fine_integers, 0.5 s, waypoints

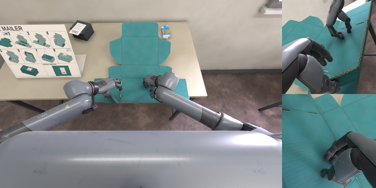R 454 -50 819, -2 -1 -100, 80 60 -2, 20, tips 17 28 124, 25 65 124, 6 65 125, -14 65 121. L 400 146 878, 11 -13 -99, -66 73 -17, 49, tips 17 -13 123, 26 -79 125, 6 -79 124, -15 -79 121. Base. Head 0 65. Camera 109 1 1485, 42 0 -91, 0 -100 0
45407,-4960,81925,-14033,-27945,298,2042,1668,2837,12353,2519,6545,12450,560,6512,12452,-1418,6490,12120,40015,14572,87844,-11030,28645,-2441,4930,1680,-1291,12332,2642,-7850,12462,560,-7891,12422,-1548,-7930,12122,0,0,0,-9,11414

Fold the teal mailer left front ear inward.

44974,-5346,80716,-13975,-27861,745,2004,1677,2822,12347,2519,6436,12546,560,6479,12490,-1418,6495,12117,40233,8675,88574,-12334,28051,-2385,4616,1736,-1656,12435,2610,-7857,12448,560,-7926,12412,-1588,-7878,12120,11,0,1,-13,11411
